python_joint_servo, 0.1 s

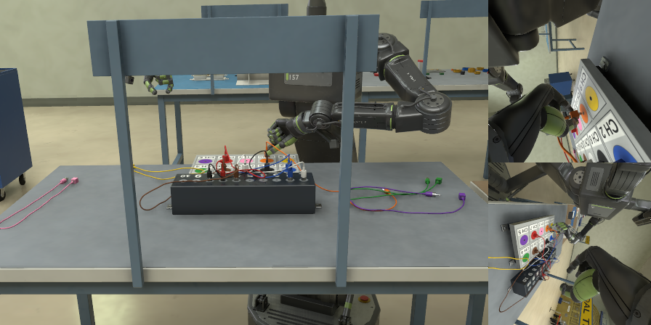R joints 90 92 -86 93 -24 83 27, 396 -368 271, 65 57 -51, -65 76 1, 13, tips 15 27 124, 15 66 125, 6 43 74, -10 40 66, -22 39 59. L joints 59 39 -88 124 93 -35 -102, 284 -61 81, 37 -68 -63, 87 49 -1, 3, tips 16 -34 124, 16 -59 125, 7 -45 63, -10 -43 56, -22 -42 51. Torso joints 455. Base. Camera 1660 532 530, -85 -42 -31, -44 90 -2
right.servo_j([1.568, 1.603, -1.507, 1.623, -0.418, 1.449, 0.470])
right.gripper.move(0.013)
right.move_thumb(0.015, 0.027, 0.124)
right.move_index(0.015, 0.066, 0.125)
right.move_middle(0.006, 0.043, 0.074)
right.move_ring(-0.010, 0.040, 0.066)
right.move_little(-0.022, 0.039, 0.059)
left.servo_j([1.035, 0.687, -1.538, 2.165, 1.625, -0.604, -1.779])
left.gripper.move(0.003)
left.move_thumb(0.016, -0.034, 0.124)
left.move_index(0.016, -0.059, 0.125)
left.move_middle(0.007, -0.045, 0.063)
left.move_ring(-0.010, -0.043, 0.056)
left.move_little(-0.022, -0.042, 0.051)
torso.move(0.455)
base.move(0.000, 0.000, 0.000)

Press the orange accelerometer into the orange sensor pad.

right.move_middle(0.006, 0.044, 0.074)
right.move_ring(-0.010, 0.040, 0.067)
left.servo_j([1.023, 0.685, -1.542, 2.153, 1.626, -0.601, -1.796])
left.gripper.move(0.000)
left.move_thumb(0.016, -0.044, 0.121)
left.move_index(0.017, -0.049, 0.122)
left.move_little(-0.021, -0.041, 0.051)
